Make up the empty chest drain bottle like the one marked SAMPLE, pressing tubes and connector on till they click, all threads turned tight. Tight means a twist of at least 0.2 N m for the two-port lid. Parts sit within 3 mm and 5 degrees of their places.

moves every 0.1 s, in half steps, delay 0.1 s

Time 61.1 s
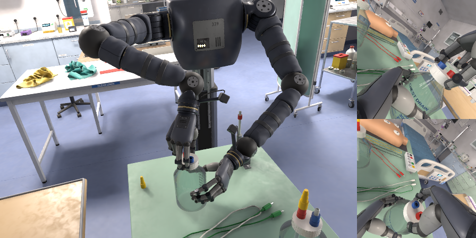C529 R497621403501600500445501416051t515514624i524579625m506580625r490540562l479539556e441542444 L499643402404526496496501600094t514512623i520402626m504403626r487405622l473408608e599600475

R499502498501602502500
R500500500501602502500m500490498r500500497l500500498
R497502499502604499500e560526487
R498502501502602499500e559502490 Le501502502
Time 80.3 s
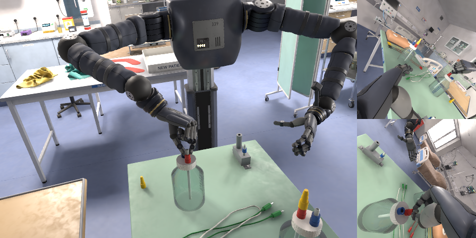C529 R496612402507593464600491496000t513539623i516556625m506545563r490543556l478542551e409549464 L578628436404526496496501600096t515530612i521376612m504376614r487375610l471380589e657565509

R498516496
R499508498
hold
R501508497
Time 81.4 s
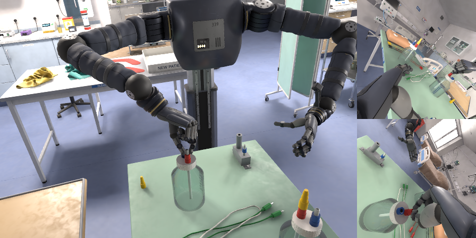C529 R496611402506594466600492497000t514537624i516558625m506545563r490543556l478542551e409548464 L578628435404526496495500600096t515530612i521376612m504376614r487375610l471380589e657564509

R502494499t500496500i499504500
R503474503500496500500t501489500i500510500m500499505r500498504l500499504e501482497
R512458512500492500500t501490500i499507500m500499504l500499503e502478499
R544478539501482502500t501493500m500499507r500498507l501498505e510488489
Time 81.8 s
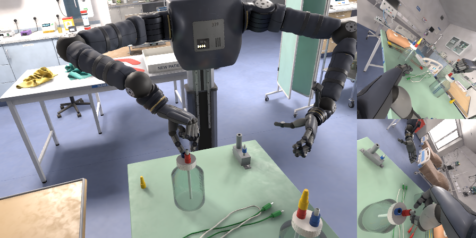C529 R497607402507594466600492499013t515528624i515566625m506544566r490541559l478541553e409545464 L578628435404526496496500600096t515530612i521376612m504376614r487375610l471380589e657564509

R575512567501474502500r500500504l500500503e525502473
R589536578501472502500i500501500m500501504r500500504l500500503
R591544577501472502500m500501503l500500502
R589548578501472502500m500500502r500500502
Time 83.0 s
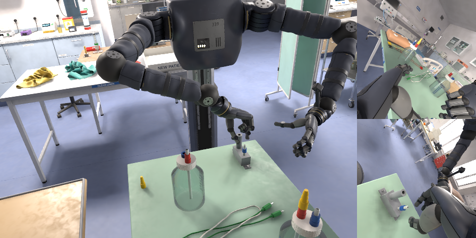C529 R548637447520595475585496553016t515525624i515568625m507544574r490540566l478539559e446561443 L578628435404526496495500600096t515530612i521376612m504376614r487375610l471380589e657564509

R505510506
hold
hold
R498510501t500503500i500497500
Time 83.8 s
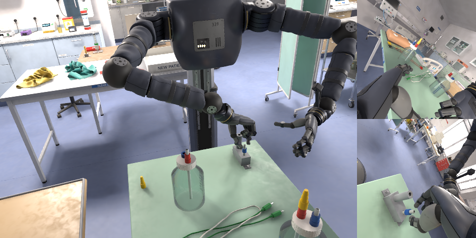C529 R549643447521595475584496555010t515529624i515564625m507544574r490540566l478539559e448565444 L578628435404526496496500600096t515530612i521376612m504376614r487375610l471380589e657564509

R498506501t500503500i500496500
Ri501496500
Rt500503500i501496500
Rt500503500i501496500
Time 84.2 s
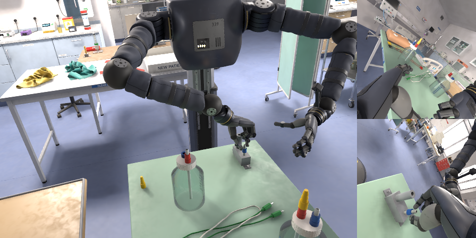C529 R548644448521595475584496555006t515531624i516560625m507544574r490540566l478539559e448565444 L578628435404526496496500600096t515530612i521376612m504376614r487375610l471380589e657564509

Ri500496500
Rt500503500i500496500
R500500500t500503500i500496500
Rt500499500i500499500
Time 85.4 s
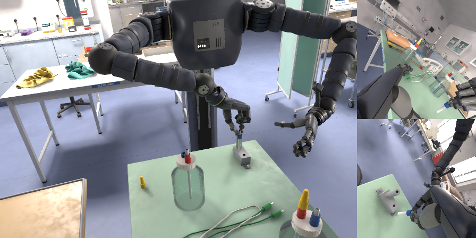C529 R538621440517595472590496542000t515535624i516554625m507544568r490540560l479540555e434550446 L578628435404526496496500600096t515530612i521376612m504376614r487375610l471380589e657564509

R417438439500524500500m500500497l500501498e422466541
R414444438500524500500m500500497r500501498l500501498e426470545 Le499500498
R415446440500524500500
R416446438500526500500m500501498r500501498l500501498
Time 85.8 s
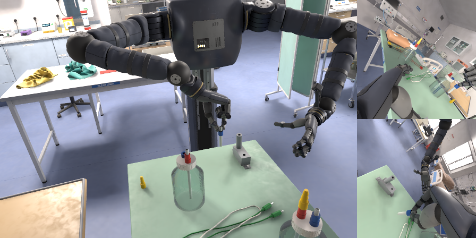C529 R520608427513594470597495526000t515536624i516554625m507544565r490541558l478541552e418544456 L578628435404526496496500600096t515530612i521376612m504376614r487375610l471380589e657564509

R413448437501526502500
R413454437501526502500
R415460436500526500500m500500499r499502499e463484539
R427476448500526500500
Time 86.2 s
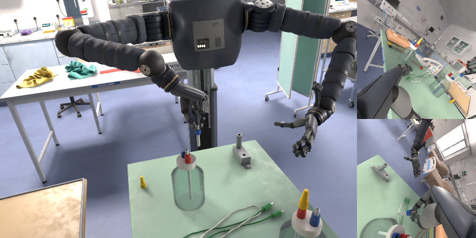C529 R503599415507595468600495509000t515536624i516554625m507545563r490541556l478542551e410542464 L578628435404526496496500600096t515530612i521376612m504376614r487375610l471380589e657564509

R446492459500522500500
R471500476501514502500
hold
R500500500
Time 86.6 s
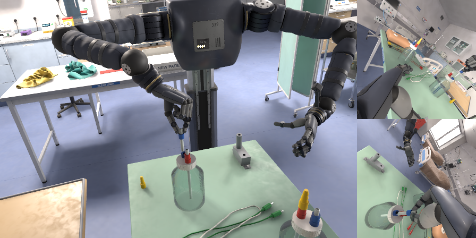C529 R493597408503595468600496495000t515536624i516554625m507545563r490543556l478542551e405541469 L578628435404526496496500600096t515530612i521376612m504376614r487375610l471380589e657564509

hold
R501500502
R503502503497500499500
R506504504495500498500
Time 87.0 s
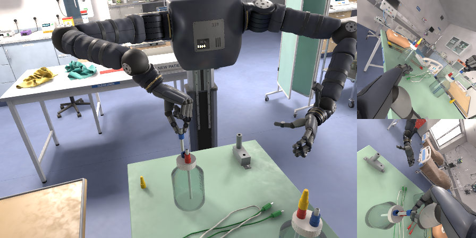C529 R494597408503595468600496495000t515536624i516554625m507545563r490543556l478542551e405540469 L578628435404526496496500600096t515530612i521376612m504376614r487375610l471380589e657564509

R503506503
R501510502
R500512500
R500512500
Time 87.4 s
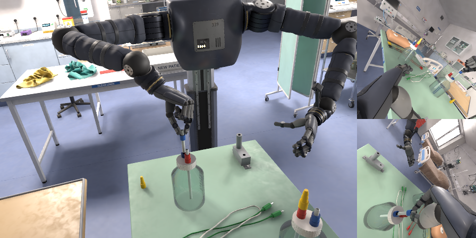C529 R494599408503594466600495495000t515536624i516554625m507545563r490543556l478542551e405541469 L578628435404526496496500600096t515530612i521376612m504376614r487375610l471380589e657564509

R500512500
R501512502
hold
hold
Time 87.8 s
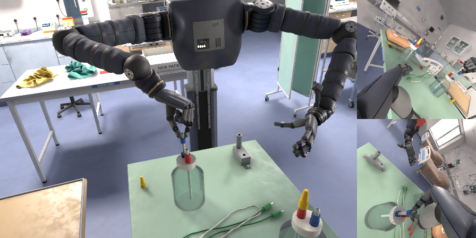C529 R494601408503594466600495495000t515536624i516554625m507545563r490543556l478542551e405542468 L578628435404526496496500600096t515530612i521376612m504376614r487375610l471380589e657564509

hold
R497518499t502515495i502485494
R497538499501500497500t502516494i503484493
R497544499502500495500t502517494
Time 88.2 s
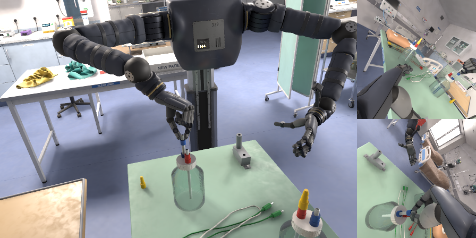C529 R494605408504594466600494495000t515536624i516554625m507545563r490543556l478542551e405544468 L578628435404526496496500600096t515530612i521376612m504376614r487375610l471380589e657564509

R497538499502500495500
R497530499
R498526501e503504497
R496526502
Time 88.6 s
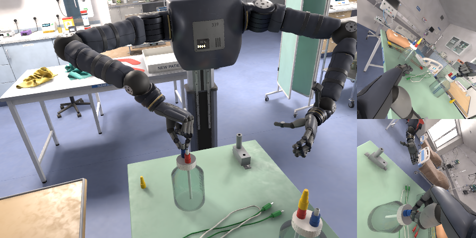C529 R494611408506594467600492495000t514536624i516554625m507545563r490543556l478542551e405546468 L578628435404526496496500600096t515530612i521376612m504376614r487375610l471380589e657564509

R496534500
R495538498t505516495
R495542498t504515495i503483494
R495542498
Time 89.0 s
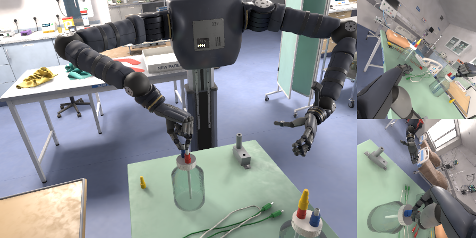C529 R494612408507593465599491495000t513537623i516554625m507545563r490543556l478542551e405547468 L578628436404526495496501600096t515530612i521376612m504376614r487375610l471380589e657564508

R495540498
R494532496
R494522496
R497514497
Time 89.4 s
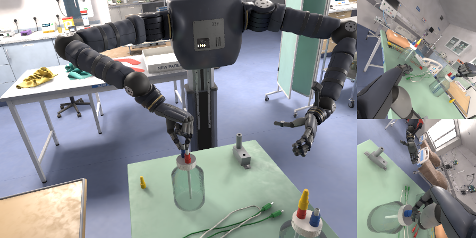C529 R494611408507594465599491495000t513537624i517553626m507545563r490543556l478542551e405547468 L578628436404526496496501600096t515530612i521376612m504376614r487375610l471380589e657564508

R497508497
R497508497
R499508498
hold
hold
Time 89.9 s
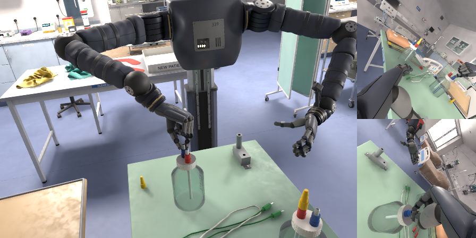C529 R494611408506594467600492495000t513536624i517553626m507545563r490543556l478542551e405547468 L578628435404526496496500600096t515530612i521376612m504376614r487375610l471380589e657564509

R497506497t502512496i501488495
Rt501504499i501496499
R497504497t500499500i500501500
R497502499t500498500i500502500
R499500498t500497500i500502500
R499494498t500496500i500503500
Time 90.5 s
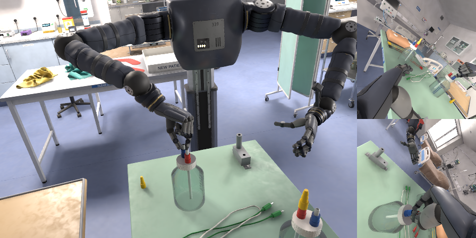C529 R494611408506594467600492495002t513534624i517556626m507545563r490543556l478542551e405547468 L578628435404526496496500600096t515530612i521376612m504376614r487375610l471380589e657564509

R497474499t501488500i499515499m500499505r500498504l501498502
R491458504502504499500t501489500i498519498m500499504r500499504l500499503
R459464517504512500500i499513499m500499507r500498507l501498506e471482538
R422484532508520503500t501498500i499504500m500499507e456490562
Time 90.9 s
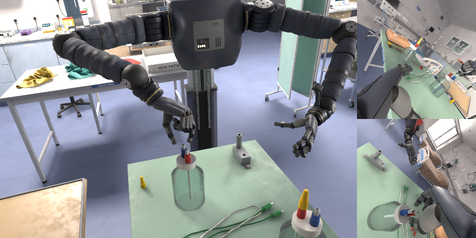C529 R490605409505595468599492491021t514523624i515573625m507544568r490541560l478540555e402544472 L578628435404526496496500600096t515530612i521376612m504376614r487375610l471380589e657564509

R403510538510524502500i500498501r500500504l500500502e450502578
R401532539511522499500m499500503r500500502l500500502e456512580
R409552536509520500500r500500502e464514574
R419570531509518500500m500500501r500500502
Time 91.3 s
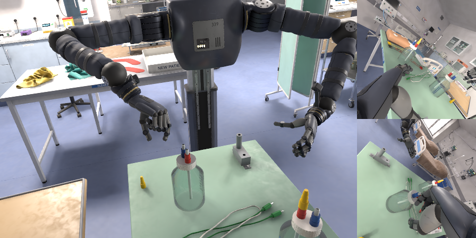C529 R469611418499597475596494474020t515523624i515572626m506543573r490540565l478539558e393546489 L578628435404526496496500600096t515530612i521376612m504376614r487375610l471380589e657564509

R433584527507514501500l500500501
R444594522506512499500
R458602515504512500500
R474606510503510501500
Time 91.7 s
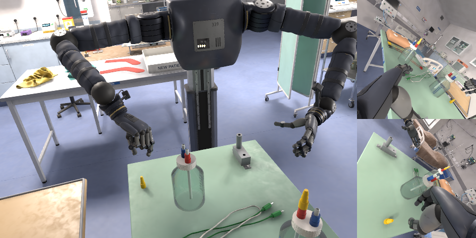C529 R457630423497598480593495464020t515523624i515571626m507543574r490540566l478539559e390549495 L578628435404526496496500600096t515530612i521376612m504376614r487375610l471380589e657564509

R487592506
R495570503502502499500e512514473
R497536499
R499510498
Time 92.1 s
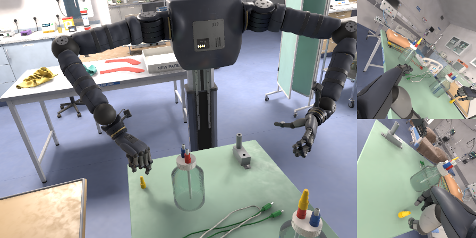C529 R455645424497598481592495462020t515523624i515571626m507543574r490540566l478539559e392552490 L578628435404526496495500600096t515530612i521376612m504376614r487375610l471380589e657564509

hold
hold
R500522500t500504501i499494500
R500542500
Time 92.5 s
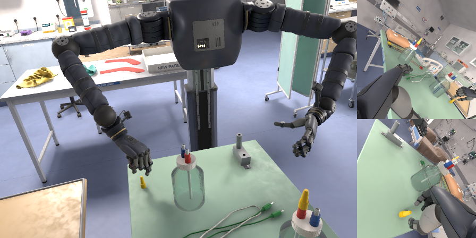C529 R455647424497598481592495462018t515523624i515570626m507543574r490540566l478539559e393553489 L578628435404526496496500600096t515530612i521376612m504376614r487375610l471380589e657564509

R500546500t500504500i500494500
R500536500t500506500i501493500
R501522502i501493500
R498510501t500505500i501493500
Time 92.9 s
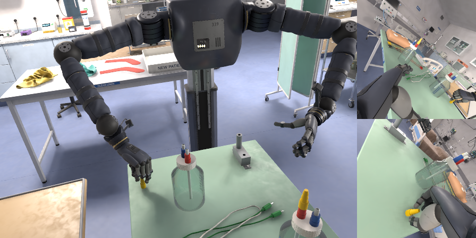C529 R455655424497598481592495462007t515530625i516561626m507543574r490540566l478539559e395557486 L578628435404526496496500600096t515530612i521376612m504376614r487375610l471380589e657564509

R500504500t500505500i501493500
Rt500505500i501494500
Rt500503499i500496499
Rt501507498i501492497m500500499r500500499l501500499
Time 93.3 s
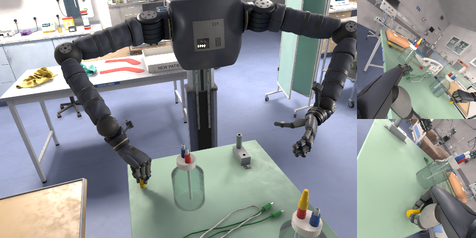C529 R455656424497598481592495462003t515532625i516557627m507543574r490540566l478539559e395558486 L578628435404526496496500600096t515530612i521376612m504376614r487375610l471380589e657564509

Rt502512496i502488495m500500497r500500497l501500497
Rt502513496i502488495
Rt501514495i502487495m500500497r500500497l501500497
R500496500t501514496m500500497r500500497
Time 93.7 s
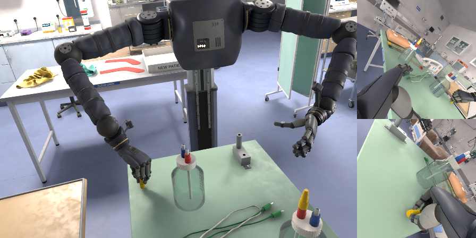C529 R455656424497598481592495462001t515533624i516556626m507543571r490540563l479539556e395558486 L578628435404526496496500600096t515530612i521376612m504376614r487375610l471380589e657564509

R500474500m500500497l501501498
R500446500t502513496m500500497r500500497l500500498
R505412497501496502500
R513386494501492502500m500500497r500501497l500500498
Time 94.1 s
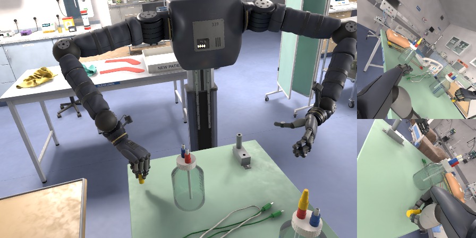C529 R455645423497598481593496463001t515533624i516556626m507543567r490540560l479540554e393553490 L578628435404526496496500600096t515530612i521376612m504376614r487375610l471380589e657564509

R524376489500488500500
R532378483500484500500m500500497r500501498e495472504
R547384474500480500500m500501498r500501498l500501499e506472475
R561392465500476500500
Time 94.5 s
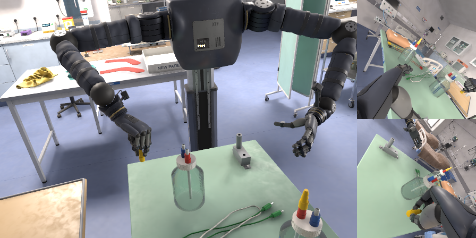C529 R462619420499598480596496474002t515533624i516556626m507544564r490541557l479540552e392547491 L578628435404526496496500600096t515530612i521376612m504376614r487375610l471380589e657564509

R577406458500472500500
R587420451500468500500m500501499r499501499l500501499
R598442446500464500500
R604462443502462499500
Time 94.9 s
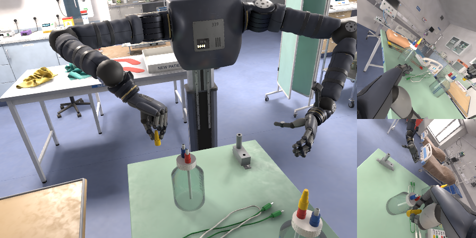C529 R478602411503598480600496493002t515533624i516556626m507545563r490542556l478541551e398543479 L578628435404526496496500600096t515530612i521376612m504376614r487375610l471380589e657564509

R591488449502464499500e578494411
R568508462500470500500
R535510480497482499500
R509504496
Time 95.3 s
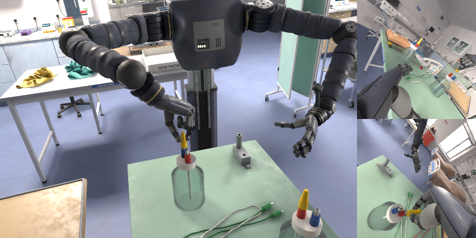C529 R496601401507598482598496519002t515533624i516556626m507545563r490543556l478542551e415543458 L578628435404526496495500600096t515530612i521376612m504376614r487375610l471380589e657564509

hold
hold
hold
hold
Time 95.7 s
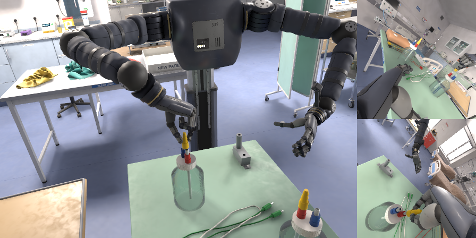C529 R496601401508598482598496519002t515533624i516556626m507545563r490543556l478542551e415543458 L578628435404526496496500600096t515530612i521376612m504376614r487375610l471380589e657564509

R504502500
R505502502
R503504501
R500508500
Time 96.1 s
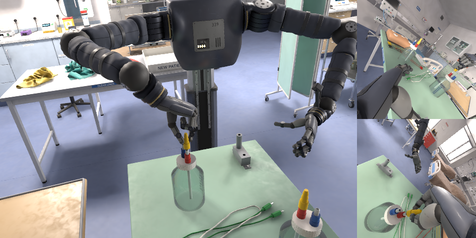C529 R497601401508598482598496519002t515533624i516556626m507545563r490543556l478542551e415543458 L578628435404526496496500600096t515530612i521376612m504376614r487375610l471380589e657564509

R500512500
R500512500
R500512500
R500510500
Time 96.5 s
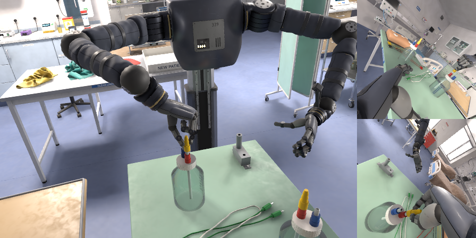C529 R497604401508598482598496519002t515533624i516556626m507545563r490543556l478542551e416545458 L578628435404526496496500600096t515530612i521376612m504376614r487375610l471380589e657564509

R500508500
hold
hold
R498510501t503517495i503484494l500500501
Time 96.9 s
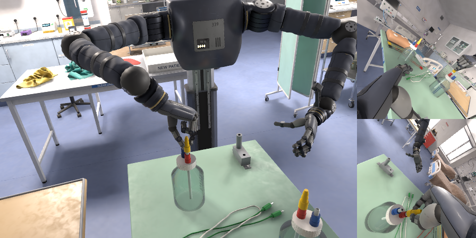C529 R497604401508598481598496519002t515533624i516556626m507545563r490543556l478542551e416545458 L578628435404526496496500600096t515530612i521376612m504376614r487375610l471380589e657564509

R498514501t504527489i505474488m500499501r500500501
R498520501t505533485i506468483
R497524499t505533484i506467482
R497530499t506533485m500500499r500501499
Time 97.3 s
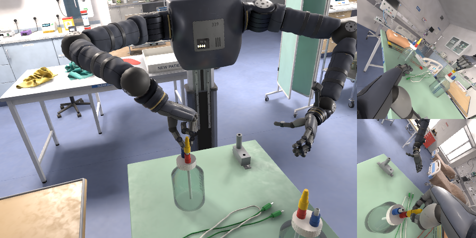C529 R497605402508598481598496519000t514535624i517556626m507544564r490542557l478542551e416545458 L578628436404526496496501600096t515530612i521376612m504376614r487375610l471380589e657564509

R497530497t507532485i506467482
R495538498t506532485l501500499
R495548498
R495552498
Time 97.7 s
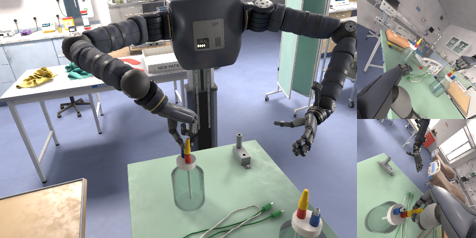C529 R497606402509598480598495518000t511536623i516556626m507545563r490543556l478542551e415547458 L578627436404526496496501600096t515530612i521376612m504376614r487375610l471380589e657564509

R496556495
R497550493
R495548494
R496540495
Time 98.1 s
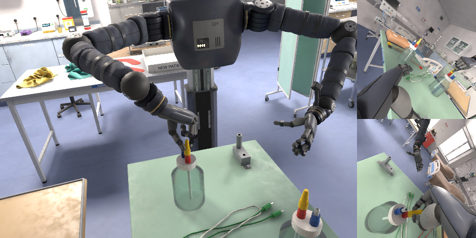C529 R496607402509597479598494518000t509534623i517554625m507545563r490543556l478542551e415548458 L578627436404526495496501600096t515530612i521376612m504376614r487375610l471380589e657564509

R497530495
R499520494e505494496
R499514494
hold
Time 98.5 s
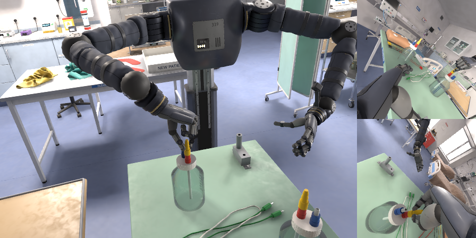C529 R497607402509598481598495519000t510534624i517554625m507545563r490543556l478542551e416546458 L578628436404526496496501600096t515530612i521376612m504376614r487375610l471380589e657565509

R498514496
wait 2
R498512496t506526490i504476488
Rt502509498i501491497
R498510496t500499500i500501500
R497508497t500498500i499502500
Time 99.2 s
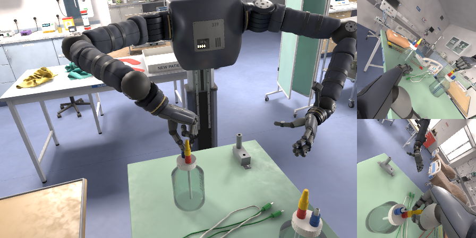C529 R497607401508598481598495519002t510533624i517554625m507545563r490543556l478542551e416546458 L578628436404526496495500600096t515530612i521376612m504376614r487375610l471380589e657564509

R497506499t501498500i500503500
R499498498t501497500i500504500
R498474496t503489500i499515500m500501504r500498504l500498504
R493448499t504481500i499525499m500499504r500499503l500499503
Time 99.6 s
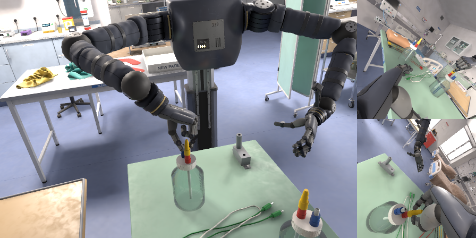C529 R497606401508598482598496519007t510529624i517559625m507545563r490543556l478542551e416545458 L578628435404526496496500600096t515530612i521376612m504376614r487375610l471380589e657564509

R462434513t504481500i499524499m500499508r500498507l501498505
R426436526t502488500i499514500m499499507r500499504l501499503
R396456533t501495500m499500506r500500504e438484566
R384476536r500500502l500500502
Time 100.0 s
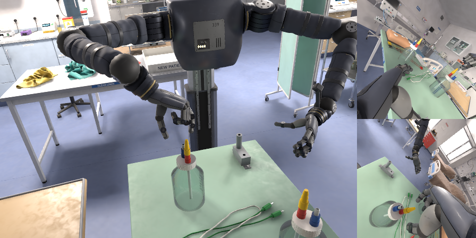C529 R489595404508598481598496519038t514510624i515584625m507543571r490541562l479539556e410542464 L578628435404526496496500600096t515530612i521376612m504376614r487375610l471380589e657564509

R398490532i500499500r500500502
R421496524r500500502l500500502
R458500513r500500502
Rr500499501l501500502
